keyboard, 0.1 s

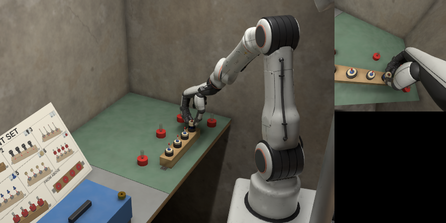R 100 869 1452, -6 100 -7, -65 1 76, 18, tips 21 47 176, 34 86 178, 9 87 178, -14 60 83, -31 58 75. Base. Camera 959, 0 49 87, 100 1 0

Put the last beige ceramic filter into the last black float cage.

> f2 w1 x15
